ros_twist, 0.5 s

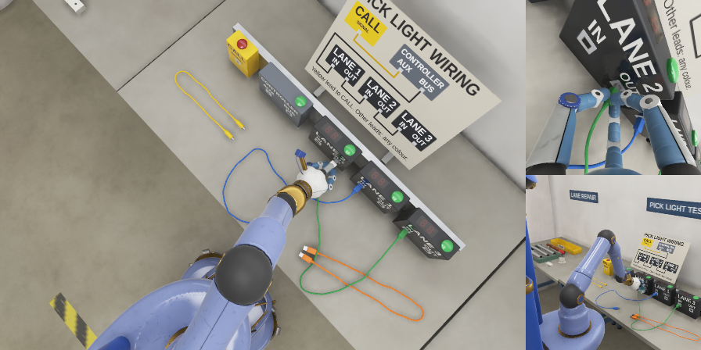R 675 113 61, 80 -3 -61, 25 -89 37, 6, tips 0 -14 145, 3 1 140, -12 9 146. Base. Camera 390 88 1143, 11 13 -98, 72 -69 -1

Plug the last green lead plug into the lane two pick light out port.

twist: {linear: {x: 0.022, y: 0.000, z: 0.000}, angular: {x: 0.00, y: 0.00, z: 0.00}}
gripper: {position: 0.000}
thumb: {thumb_x: 0.000, thumb_y: 0.001, thumb_z: -0.002}
index: {index_x: 0.000, index_y: 0.000, index_z: 0.000}
middle: {middle_x: 0.002, middle_y: -0.002, middle_z: -0.002}
cmd_vel: {linear: {x: 0.000, y: 0.000}, angular: {z: 0.000}}
